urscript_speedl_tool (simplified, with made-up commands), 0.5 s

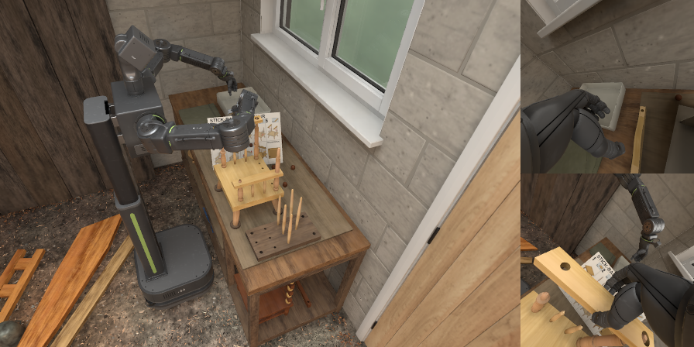R -94 819 1239, -2 100 4, -42 -4 91, 35, tips 12 13 104, 17 60 105, 3 60 106, -11 60 102, -23 56 92. L -143 885 1654, 14 98 -16, -38 -10 -92, 52, tips 13 -7 104, 17 -72 105, 3 -72 105, -10 -72 102, -23 -74 92. Base. Camera 1243, 1 68 73, 100 -2 0

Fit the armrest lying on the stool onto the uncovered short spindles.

right: speedl(in_tool([0.001, -0.004, 0.056, -0.10, 0.00, 0.00]), a=5)
right: rq_move(193)
right: set_thumb([0.000, 0.000, 0.000])
right: set_index([0.000, 0.000, 0.000])
right: set_middle([0.000, 0.000, 0.000])
right: set_ring([0.000, 0.000, 0.000])
right: set_little([0.000, 0.000, 0.000])
left: speedl(in_tool([0.001, 0.000, 0.000, 0.00, 0.00, 0.00]), a=5)
left: rq_move(90)
left: set_thumb([0.000, 0.000, 0.000])
left: set_index([0.000, 0.000, 0.000])
left: set_middle([0.000, 0.000, 0.000])
left: set_ring([0.000, 0.000, 0.000])
left: set_little([0.000, 0.000, 0.000])
set_base([0.000, 0.000, 0.000])
